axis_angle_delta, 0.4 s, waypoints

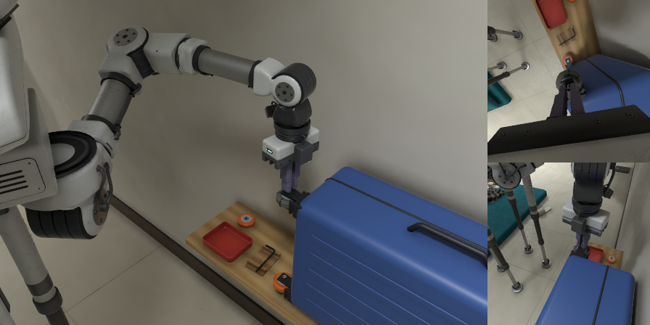R 657 -19 349, 1 0 -100, 98 20 1, 8. Base. Camera 285 -598 878, 34 75 -57, 90 -43 -2

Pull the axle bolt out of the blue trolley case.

position: 0.0 -0.1 3.1; rotation: 0.01 0.00 -1.00 6.4; gripper: 0.0
base: 0.0 0.0 0.0
